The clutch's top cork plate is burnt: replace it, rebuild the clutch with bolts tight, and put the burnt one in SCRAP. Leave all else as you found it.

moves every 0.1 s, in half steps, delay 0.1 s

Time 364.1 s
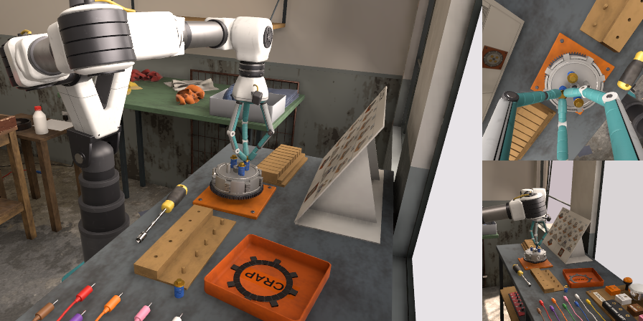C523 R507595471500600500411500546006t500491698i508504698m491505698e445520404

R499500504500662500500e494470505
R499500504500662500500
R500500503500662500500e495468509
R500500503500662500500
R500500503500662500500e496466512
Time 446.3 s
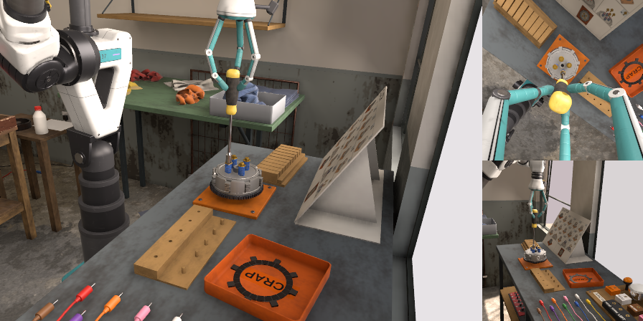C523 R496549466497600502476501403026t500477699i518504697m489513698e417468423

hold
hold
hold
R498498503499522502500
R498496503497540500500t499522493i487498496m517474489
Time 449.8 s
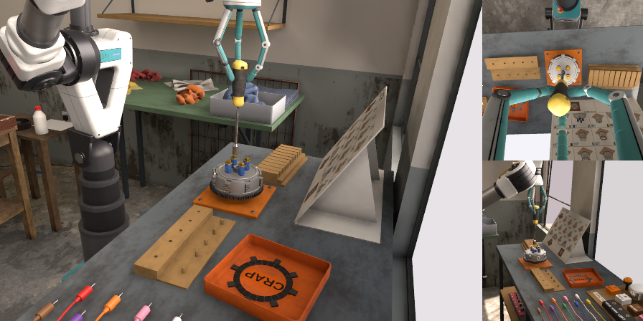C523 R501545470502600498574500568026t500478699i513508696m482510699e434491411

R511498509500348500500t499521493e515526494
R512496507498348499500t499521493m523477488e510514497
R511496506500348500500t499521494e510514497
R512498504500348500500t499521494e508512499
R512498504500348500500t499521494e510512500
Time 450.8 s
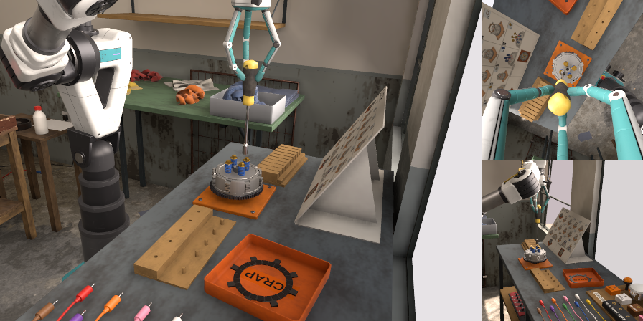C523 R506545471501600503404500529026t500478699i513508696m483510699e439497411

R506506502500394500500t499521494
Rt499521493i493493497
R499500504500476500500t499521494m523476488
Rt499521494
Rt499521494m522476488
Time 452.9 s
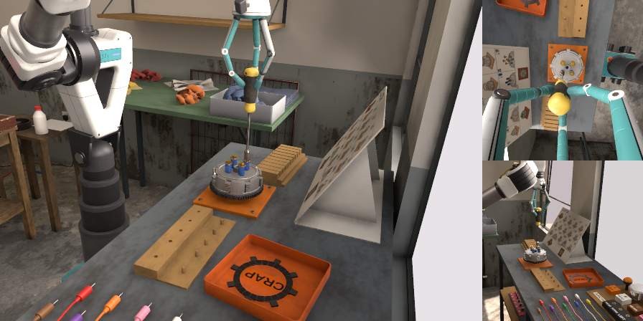C523 R506549472502600502439500579026t500477699i514507697m483510699e435491413

R502500507500612500500t499521493
R502498507500608500500t499521494e484462523
R501498506498608499500t499521494
R502498504500608500500t499521494e484462528
R504500505500608500500t499521493
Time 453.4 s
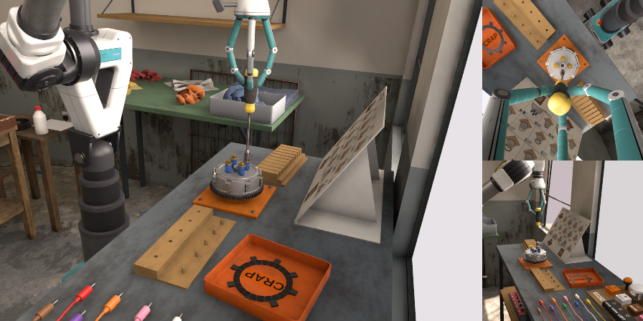C523 R507549472503600499512500599026t500477699i514507697m483510699e432483417

R504498505500608500500t499521493
R504498505500608500500t499521494e487464533
R503498502500608500500t499521494
R503498502498608499500t499521494
R502498501498608499500t499521494e486466537
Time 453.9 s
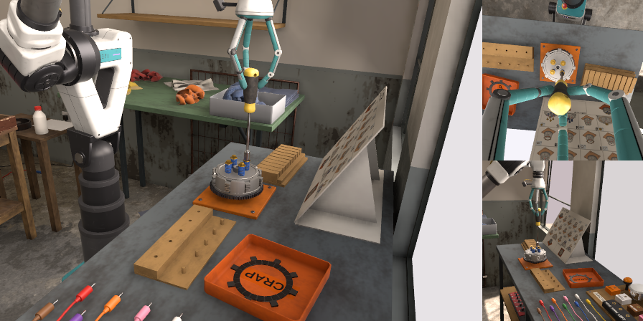C523 R508549473501600498576500565026t500477699i515507697m484510699e430475424

R502500501498608499500t499522494
R503498500501608498500t499522494i491495497m520475489e492478527
R503498500501608498500t499522494i490496497m519475489e499488517
R503500500501608498500t499522493m518475489e504498505
R501500498500610500500e504498505
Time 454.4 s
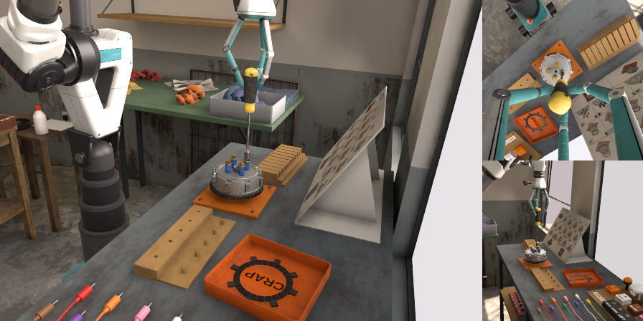C523 R508549472500600498600500496026t500477699i516505697m486511699e428470431

R500500500500598500500
R500498500500576500500t499522493i488497496m517474489e504504498
R500498500498556499500e506508492
R498498503500496500500t499522493i486499496m515473489e501502498
hold
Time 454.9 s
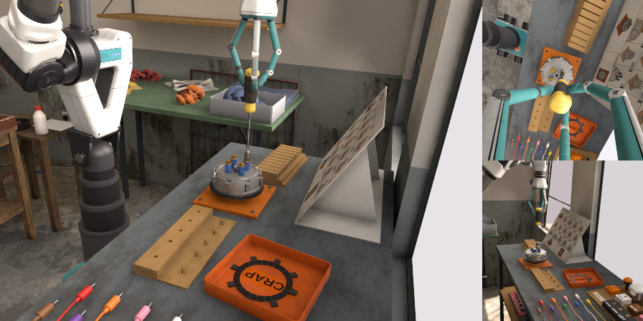C523 R508549471498600498582500443026t500477699i518505697m488512699e428469431

R498498506
hold
R500498503t499521493i486498495
R500498503500502500500
R500498503498518499500e506508489
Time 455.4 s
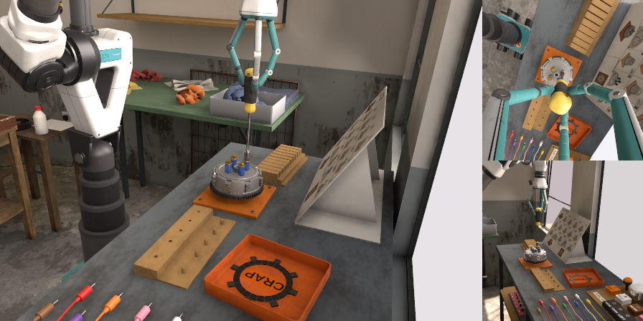C523 R508549472498600498588501452026t500477699i516506697m486511699e428469432

R502498501498540499500e507510491
R500498500498564499500e506508492
R498498499500578500500t499521494i485499496e505508494
R499498504500492500500e501502498
hold
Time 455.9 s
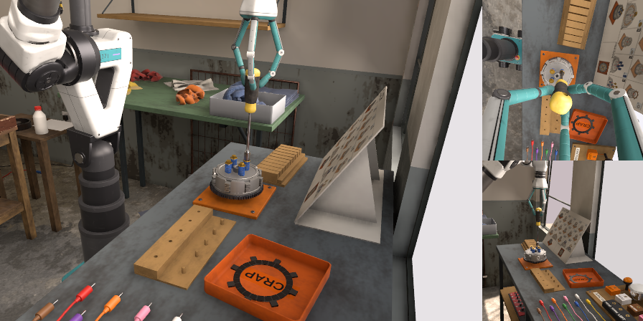C523 R508549471498600498568500427026t500478699i517506697m488513698e428470431

Ri483500496m514471490
hold
Ri486497496m518474489
R498498503500496500500
R499498504500478500500
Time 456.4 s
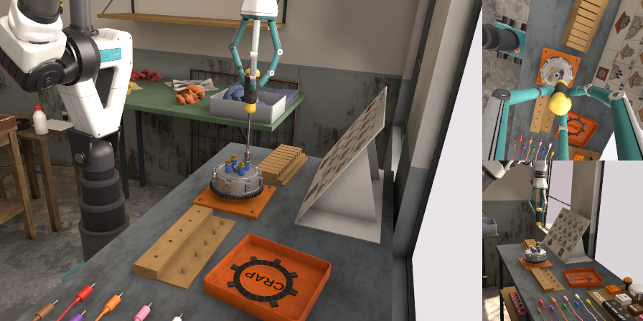C523 R509549471498600498581500442026t500478699i514508697m484511699e428470431

R499498504500458500500
R499496504500460500500
R498492503
R498484503t499521494i490494496m523477489
R499478504
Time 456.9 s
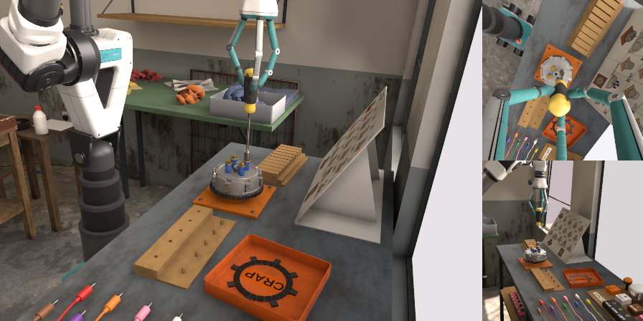C523 R508549471499600498591500459026t500478699i511509696m480508700e429472429

R499474504t499521494i492493496m524478488
R499476504500492500500e499496504
R498482506500456500500t499521493i493492496m525479488e505508491
R496488505498414499500t499521493e511522476
R495494504498380499500t499521494i493492497e516538459
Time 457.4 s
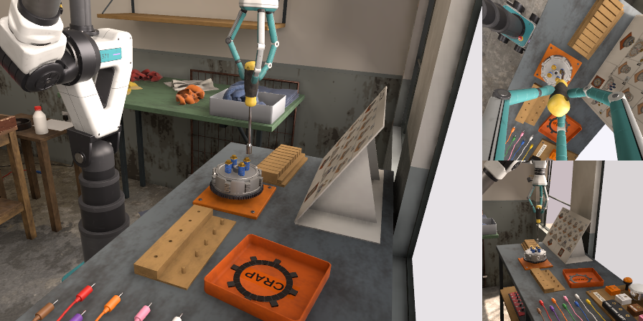C523 R509545472499600498595500470026t500478699i511509696m480509700e429471429

R493498499499366502500t499521494
R491498498499360502500t499521494i493492497m525479488e515550451
R489498494499360502500t499521494e514550453
R489498491500358500500t499521494e510550452
R487498490500358500500t499521494m525478488e508550453
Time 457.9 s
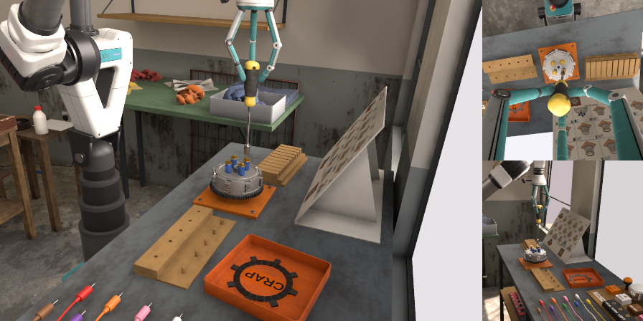C523 R507545471501600497581500558026t500478699i512508697m481510700e432479421

R487498487500358500500t499521494e510552455
R488498486499360502500t499521493e510554457
R488496486499360502500t499521493m524479488e511556460
R489496484499360502500t499521493e510554465
R489496484500358500500t499521494i492492496m524478488e510552467
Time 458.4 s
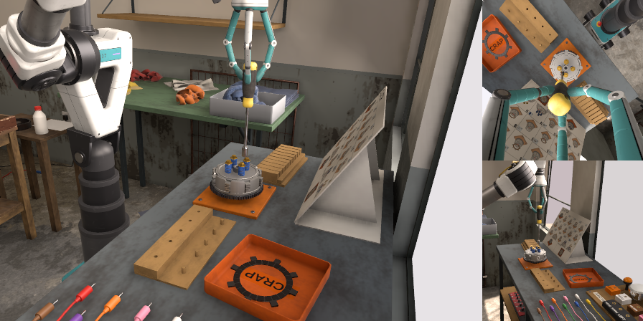C523 R505545468503600500497500600026t500478699i513508697m482510699e434489412

R491498483500358500500t499521494e509548472
R491498485500358500500t499521494i492492496e499528479
R494498485499358502500t499521494e499524484
R496496489499358502500t499521493e496508492
R497498490500358500500t499521493e498506493
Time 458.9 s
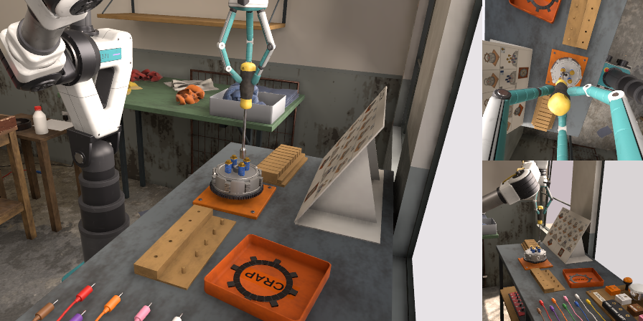C523 R504545464501600502415500553026t500478699i513507697m482510699e435497407

R501502493500360500500t499521494e495500496
R499506494500366500500t499521494e501512493
R500506497500402500500t499521494
R500504500500444500500t499521494m523477488
Rt499521494
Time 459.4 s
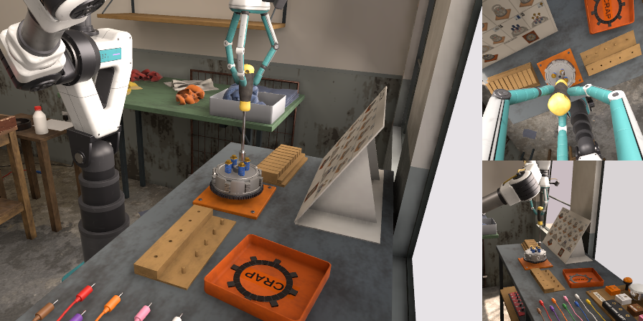C523 R504546462499600503405500469026t500478699i513507697m482510699e435498406

Rt499521494i492493497
Rt499521494
R499496504t499521493
Rt499521493
Rt499521493
Rt499521493
R499498504t499521493
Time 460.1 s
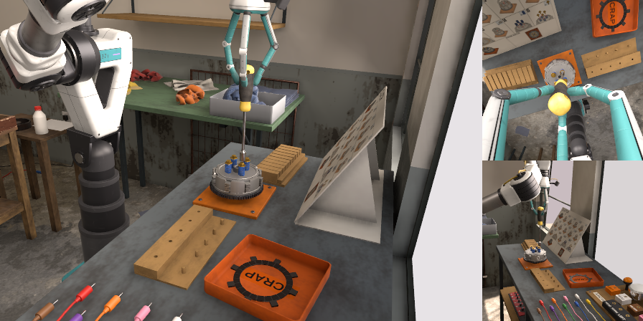C523 R504546462499600503407500464026t500478699i514507697m482510699e435499406

R499504504500508500500t499521493i493492496
R499510504500518500500t499521493
R498514503500524500500t499521493
R498512503500534500500t499521494i493493497e489496494
R496508505500564500500e484484498
R496506505500598500500e477474500
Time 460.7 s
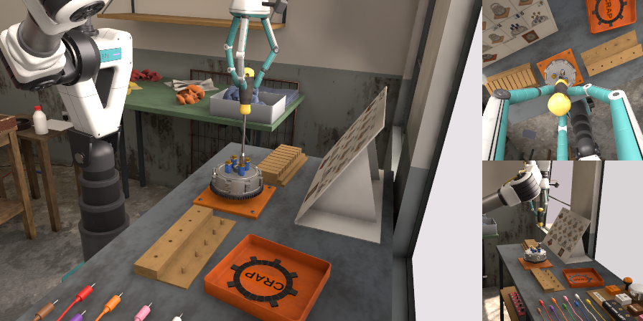C523 R504548462499600503403500475026t500478699i514507696m483510699e435499406

R495508506500626500500
R496508505500640500500e472462506
R497508508502644501500t499521494i492494497m521476489e473460509
R498508509502644501500e473456515
R498508509502634501500e479460517
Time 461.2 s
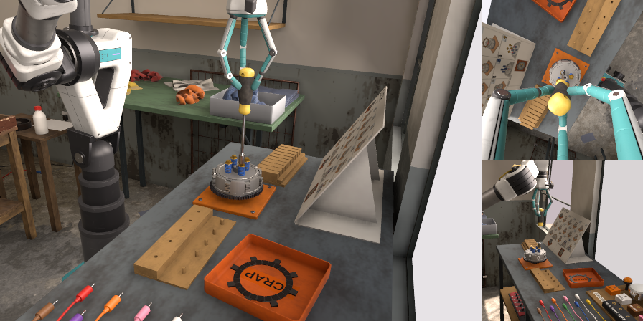C523 R503548463502600503414501552026t500478699i514507696m483510699e430492407

R499508507500624500500e483462519
R501508506500616500500e485466519
R502508507500612500500e486466522
R502508507502610501500e489466524
R502508507502608501500e489466527
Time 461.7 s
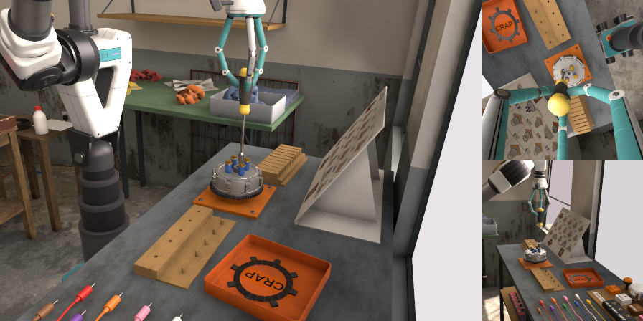C523 R503548464504600500484500599026t500478699i514507696m483510699e426483411

R504508505502608501500e489466527
R504508505502610501500e490466530
R504508505500610500500t499521493e490466533
R503508502500610500500t499521493e490466535
R503508502500608500500t499521494e490468535
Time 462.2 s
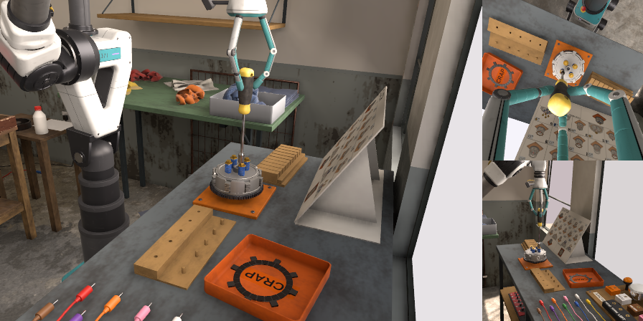C523 R504548464503600498555500583026t500478699i514507696m483510699e424475418

R504508501500608500500e491468538
R504508501500610500500e499484524
R503508500500610500500e502490517
R503508500500610500500e506502502
R501508498501610498500e505500504
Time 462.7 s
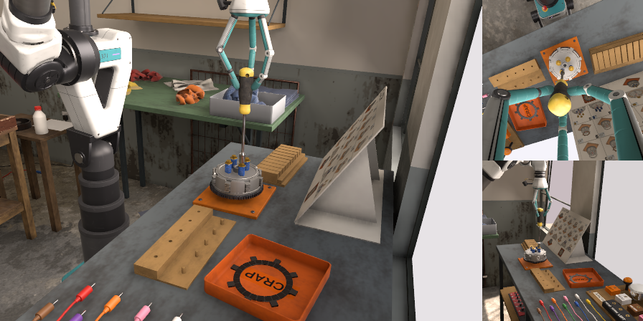C523 R505548464501600496597500523026t500478698i514507696m483510699e423470425

R503508500501610498500e508506496
R501508498500610500500e507506498
R501508498502608501500e509510492
R500508497502608501500e505506496
R498508499500608500500e505508491
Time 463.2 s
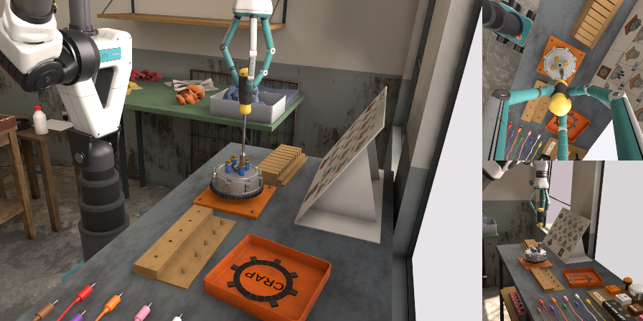C523 R505548463499600497587499451026t500478698i514507696m483510699e424470426

R498508499500610500500e501504496
R498500499498610499500e499504492
R497500500498610499500e500508490
R498500499500608500500e499506489
R497500500500606500500t499522494i490496497m519475489
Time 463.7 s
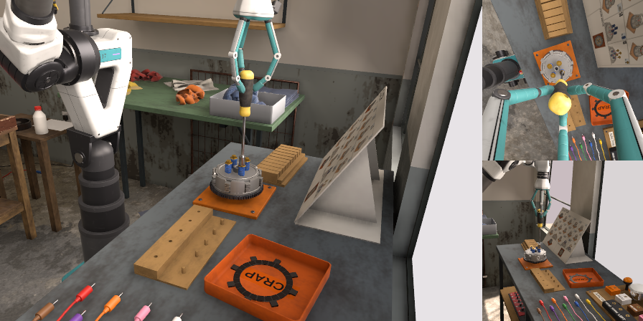C523 R505549463497600499530500405026t500477699i516506697m485510699e424471425

R497500500500594500500
R496500502498578499500t499522493i488498496
R499500502498550499500
R500498503500500500500t499522493i485499496m515473489
hold
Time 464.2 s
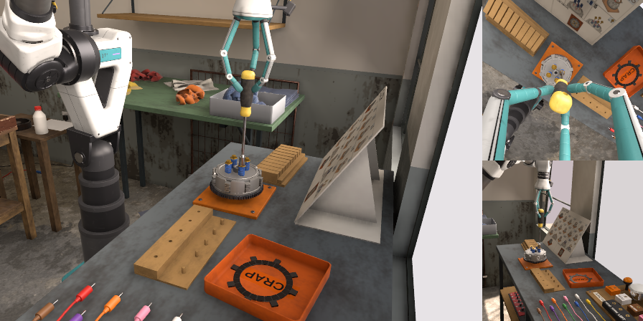C523 R505549462497600501470500404026t500477699i519505697m489513698e423469427

Rt499521494i483500496m513472490
hold
hold
R498498503500496500500
R499498504500474500500
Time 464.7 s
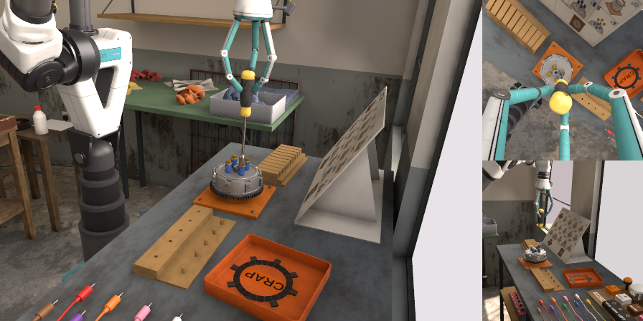C523 R505549462497600501478500403026t500477699i517506697m487512699e423470426

R499498504500452500500i483499495e508514486
R501496506500454500500
R500492503
R499486504
R499478504t499521494i488495496m521476489
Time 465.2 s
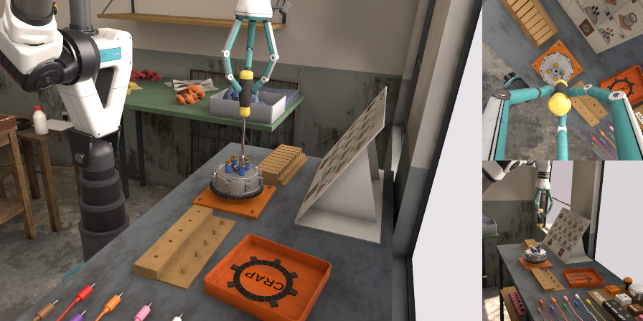C523 R505549463497600500500500400026t500478699i513509696m482509699e424471424

R499472504
R498468506498492499500
R497478508498454499500t499521493i490494496m523477488
R500490510498406499500e518528476
R500496510499370502500t499521493i492493496m524479488e524542466
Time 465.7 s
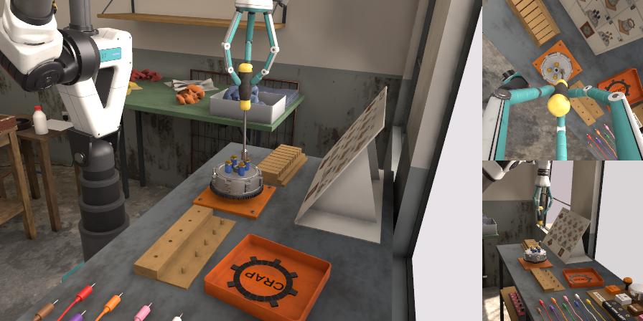C523 R505545463497600499507500400026t500478699i511509696m480508700e424471424

R497498513499354502500e525546464
R494498518499348502500t499521494m525479488e524548463
R493498519500346500500t499521494i493493497e523548464
R491496521502346501500t499521494e521548466
R490496520502346501500t499520494e520548467
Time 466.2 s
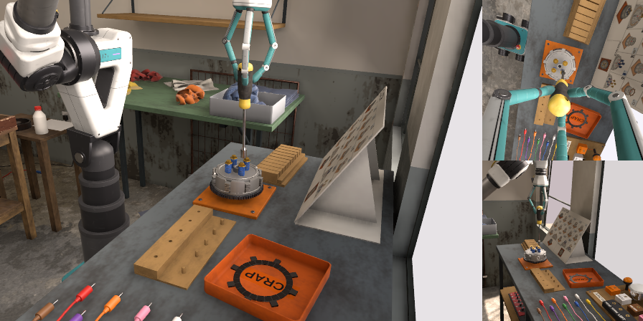C523 R505545465499600497586499449026t500478699i512509696m481509700e429479418

R488498521500346500500t499521494i492493497e522548469
R486498522500346500500t499521494m524479488e520548470
R486498522500346500500t499521494i492492497e522552472
R485498519499346502500t499520493i492492496e520550475
R485498519499346502500t499520494e522550479
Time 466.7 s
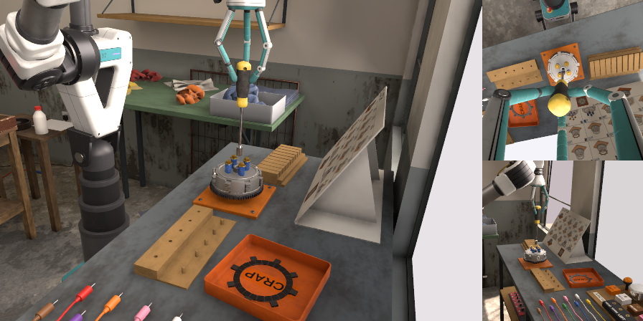C523 R503545469502600498586499551026t500478699i513508697m481510700e433488412

R485498519499346502500t499521494m524478488e520548480
R485498519500346500500t499521494e512534484
R488498516500346500500t499521493i492492496m524479488e507524488
R489496514500346500500t499521493e501510493
R490496513499346502500t499521493m524478488e505516494
